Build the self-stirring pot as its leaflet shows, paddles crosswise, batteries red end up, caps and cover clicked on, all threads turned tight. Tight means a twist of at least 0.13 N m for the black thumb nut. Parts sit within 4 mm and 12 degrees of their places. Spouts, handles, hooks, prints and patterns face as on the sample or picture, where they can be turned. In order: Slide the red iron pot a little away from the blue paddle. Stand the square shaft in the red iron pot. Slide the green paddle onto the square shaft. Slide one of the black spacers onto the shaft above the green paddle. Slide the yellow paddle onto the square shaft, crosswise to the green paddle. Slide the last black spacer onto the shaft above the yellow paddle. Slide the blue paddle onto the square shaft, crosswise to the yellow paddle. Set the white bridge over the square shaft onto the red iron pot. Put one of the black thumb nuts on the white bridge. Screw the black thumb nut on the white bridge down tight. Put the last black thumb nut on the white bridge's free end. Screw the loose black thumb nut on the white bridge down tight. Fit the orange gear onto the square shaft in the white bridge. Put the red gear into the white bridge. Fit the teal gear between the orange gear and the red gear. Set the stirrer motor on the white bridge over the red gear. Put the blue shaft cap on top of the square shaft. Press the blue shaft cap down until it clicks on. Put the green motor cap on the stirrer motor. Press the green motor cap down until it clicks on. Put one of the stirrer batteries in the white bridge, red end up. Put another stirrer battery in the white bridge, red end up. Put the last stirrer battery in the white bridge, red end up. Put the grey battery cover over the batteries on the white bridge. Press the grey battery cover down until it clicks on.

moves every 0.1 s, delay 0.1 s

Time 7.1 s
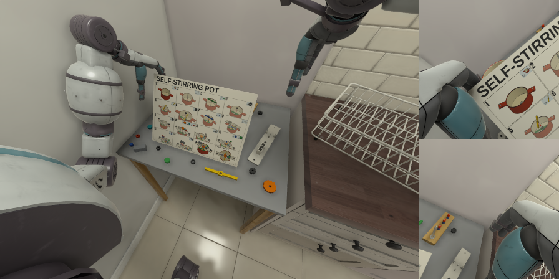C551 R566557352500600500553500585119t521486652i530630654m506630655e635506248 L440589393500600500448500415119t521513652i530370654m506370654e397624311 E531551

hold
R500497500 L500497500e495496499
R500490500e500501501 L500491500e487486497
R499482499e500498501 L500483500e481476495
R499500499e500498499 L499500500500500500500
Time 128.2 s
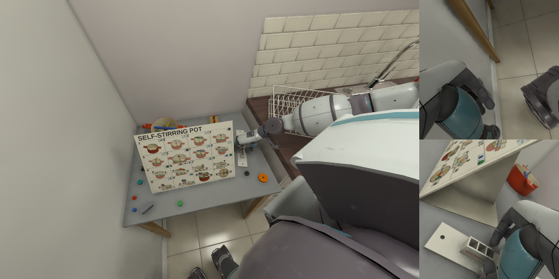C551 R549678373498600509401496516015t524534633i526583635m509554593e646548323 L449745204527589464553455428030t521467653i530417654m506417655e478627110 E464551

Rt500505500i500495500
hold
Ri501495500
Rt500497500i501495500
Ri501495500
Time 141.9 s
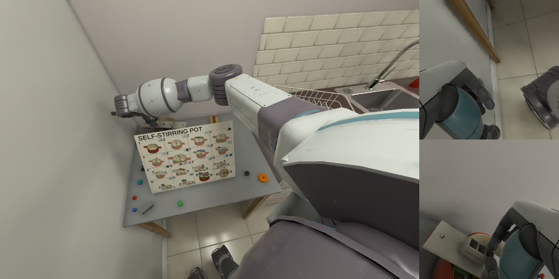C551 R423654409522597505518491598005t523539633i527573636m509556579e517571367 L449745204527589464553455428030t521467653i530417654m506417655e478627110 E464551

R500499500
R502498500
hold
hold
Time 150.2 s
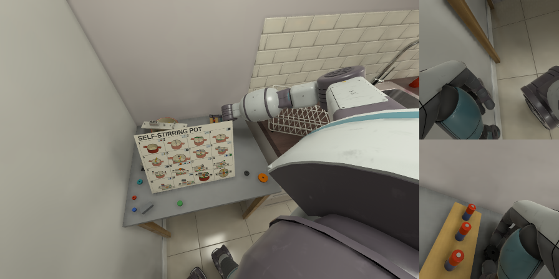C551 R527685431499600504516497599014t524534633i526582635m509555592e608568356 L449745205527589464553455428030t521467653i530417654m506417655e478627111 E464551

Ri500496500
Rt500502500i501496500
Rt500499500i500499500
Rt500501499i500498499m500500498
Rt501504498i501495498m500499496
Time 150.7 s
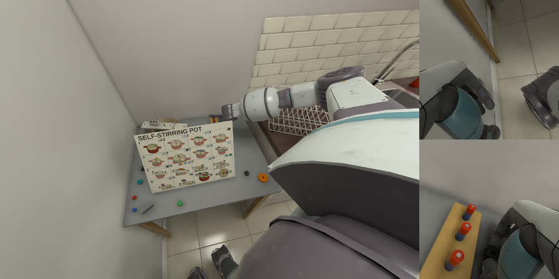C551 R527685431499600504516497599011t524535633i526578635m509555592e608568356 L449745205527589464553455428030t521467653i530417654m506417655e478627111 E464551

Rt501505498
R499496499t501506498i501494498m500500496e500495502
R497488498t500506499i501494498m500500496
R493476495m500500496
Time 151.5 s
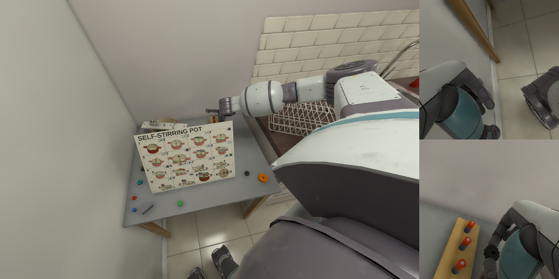C551 R521670426500600504515496599009t524537633i527577635m509554582e611563355 L449744204527589464553455428030t521467653i530417654m506417655e478627110 E464551

R453473487499494500500e481495512
R448481489500492500500e475500514
R446487489500491500500e471504515
R445490490500490500500e468504515
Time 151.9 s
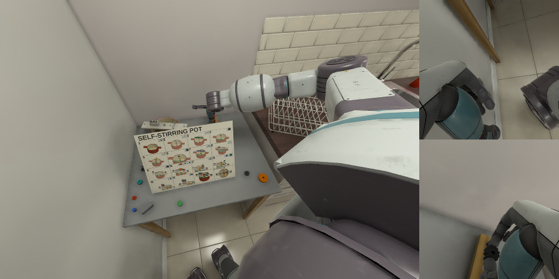C551 R501659421499600504506496600009t524537633i527577635m509555580e604561359 L449745204527589463553455428030t521467653i530417654m506417655e478627110 E464551

R445492491499489500500
R445493491499488500500
R445494491500488500500
R445494491500488501500e464502512
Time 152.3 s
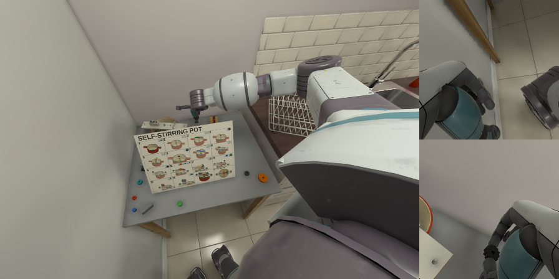C551 R478656417499600503490497599009t524537633i527577635m509555580e591563365 L449745204527589463553455428030t521467653i530417654m506417655e478627110 E464551

R444493491500488501500e463500511
R444493491500488500500e462501510
R445494491500488500500e461502508
R445494491500488501500e461502507
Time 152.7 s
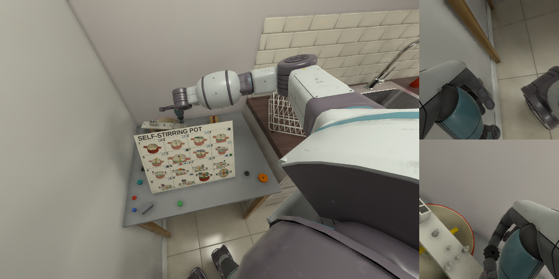C551 R455653413499600502473497596009t524537633i527577635m509555580e575564370 L449745204527589463553455428030t521467653i530417654m506417655e478627110 E464551

R445492491501489501500e461501505
R445495490500489501500e458502504
R445494491500490501500e457501503
R444496493500491501500e455502502
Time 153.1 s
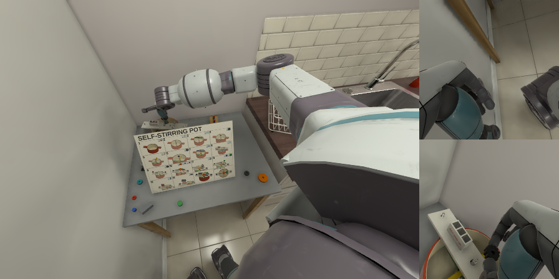C551 R432651410498600502458497591009t524537633i527577635m509555580e557565372 L449745205527589464553455428030t521467653i530417654m506417655e478627111 E464551

R444499495500493500500e452504499
R448505500501495500500e453506496
R455512506501497501500e456509494
R467519509
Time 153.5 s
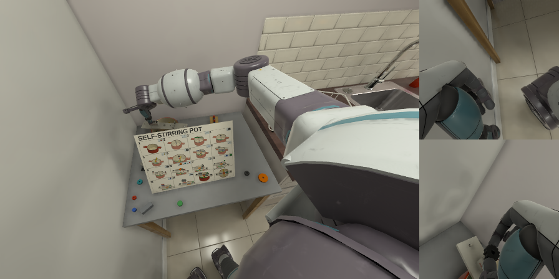C551 R410651409498600502450497586009t524537633i527577635m509555580e538566372 L449745205527589464553455428030t521467653i530417654m506417655e478627111 E464551

R479517510
R489509508
R496504504
hold
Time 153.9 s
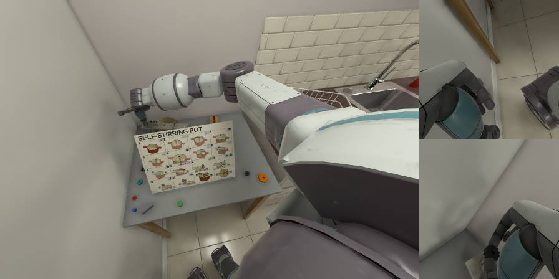C551 R401657412498600502449497586009t524537633i527577635m509555580e526570370 L449745204527589464553455428030t521467653i530417654m506417655e478627110 E464551

hold
hold
R501502500
R501503499
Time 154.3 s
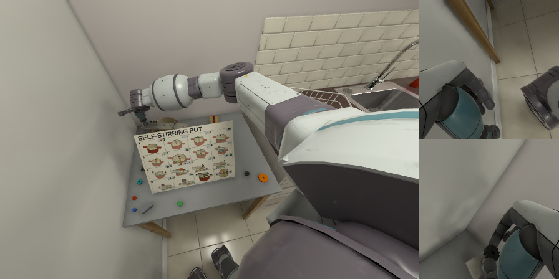C551 R401657412497600502449497586009t524537633i527577635m509555580e526570370 L449745204527589464553455428030t521467653i530417654m506417655e478627110 E464551

R501505498501500500500
R501505498
R501506498
R501505499
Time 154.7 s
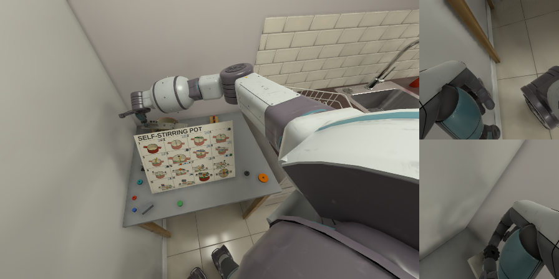C551 R402659412497600503449496586009t524537633i527577635m509555580e526571369 L449745204527589463553455428030t521467653i530417654m506417655e478627110 E464551

R501505499
R500505500
R500505500
R500506500
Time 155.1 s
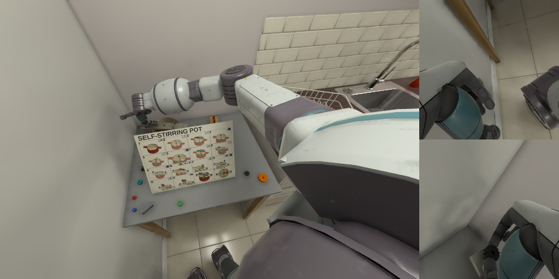C551 R402661411497600503449496586009t524537633i527577635m509555580e526573369 L449745204527589464553455428030t521467653i530417654m506417655e478627110 E464551

R500504500
R500502500
R500502500
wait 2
Rt500502499i500499499m500500502
Rt500498500i500504500m500500503
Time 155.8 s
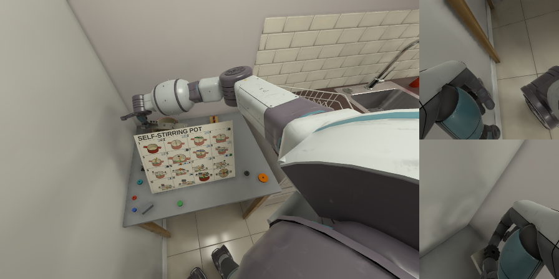C551 R402662411497600503449496586009t524537632i527577635m509555580e526574369 L449745204527589464553455428030t521467653i530417654m506417655e478627110 E464551

Rt499498500i502504500m500500503
Rt494498500i507502500m500500503
Rt488501500i511498500m500500503
Rt486504500i512495500
